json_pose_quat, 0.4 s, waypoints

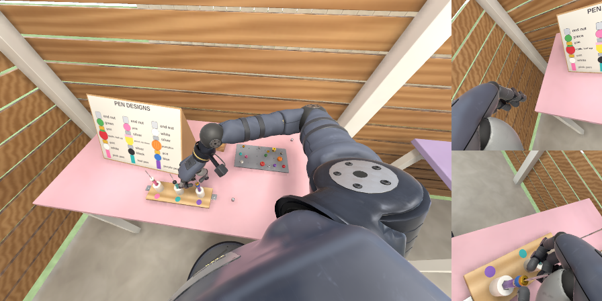R 380 -92 110, -2 -10 -100, 17 98 -10, 12, tips 18 27 107, 17 66 108, 6 44 73, -10 39 63, -21 39 58. L 445 354 442, 0 0 -100, -100 0 0, 96, tips 15 12 123, 21 -106 124, 4 -106 125, -13 -107 122, -28 -104 102. Base. Head -34 52. Camera 113 -42 626, 51 -35 -79, -56 -83 0
{"right": {"position": [0.380, -0.092, 0.110], "rotation": [0.007, -0.086, -0.995, 0.049], "gripper": 0.012, "thumb": [0.018, 0.027, 0.107], "index": [0.017, 0.066, 0.108], "middle": [0.006, 0.044, 0.073], "ring": [-0.010, 0.039, 0.063], "little": [-0.021, 0.039, 0.058]}, "left": {"position": [0.445, 0.354, 0.442], "rotation": [0.001, 0.707, -0.707, 0.000], "gripper": 0.096, "thumb": [0.015, 0.012, 0.123], "index": [0.021, -0.106, 0.124], "middle": [0.004, -0.106, 0.125], "ring": [-0.013, -0.107, 0.122], "little": [-0.028, -0.104, 0.102]}, "base": [0.000, 0.000, 0.000], "head": [-0.595, 0.904]}

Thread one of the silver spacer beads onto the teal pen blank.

{"right": {"position": [0.401, -0.110, 0.116], "rotation": [0.007, -0.075, -0.996, 0.049], "gripper": 0.013, "thumb": [0.018, 0.028, 0.107], "ring": [-0.010, 0.039, 0.065], "little": [-0.021, 0.039, 0.060]}}
